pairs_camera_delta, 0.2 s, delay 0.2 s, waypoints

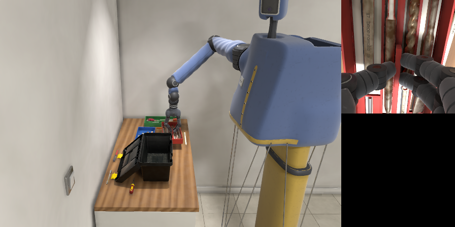R 16 120 2207, -2 92 38, 100 -1 8, 2, tips 0 -14 176, 15 11 177, -15 11 177. Base. Camera 1061, 1 -92 -39

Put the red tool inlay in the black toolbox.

position x=+0 y=-13 z=-5 rotation rx=+0.8 ry=-0.3 rz=-0.5 grip=-2 thumb thumb_x=+0 thumb_y=+24 thumb_z=-12 index index_x=+0 index_y=-18 index_z=-9 middle middle_x=+0 middle_y=-19 middle_z=-9 | base forward=+0 left=+0 turn_left=+0.0
